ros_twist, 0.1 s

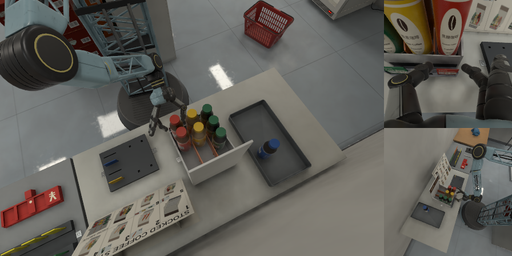R 531 153 70, 81 13 -58, 17 -99 2, 67, tips 0 -47 176, 30 110 169, 0 43 178, -30 113 166. Base. Camera 913 184 902, -38 5 -93, 24 97 -4

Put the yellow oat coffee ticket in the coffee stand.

twist: {linear: {x: -0.027, y: -0.051, z: 0.072}, angular: {x: 0.00, y: 0.00, z: 0.00}}
gripper: {position: 0.067}
thumb: {thumb_x: 0.000, thumb_y: 0.000, thumb_z: 0.000}
index: {index_x: 0.000, index_y: -0.012, index_z: 0.002}
middle: {middle_x: 0.000, middle_y: 0.000, middle_z: 0.000}
ring: {ring_x: 0.000, ring_y: 0.000, ring_z: 0.000}
cmd_vel: {linear: {x: 0.000, y: 0.000}, angular: {z: 0.00}}
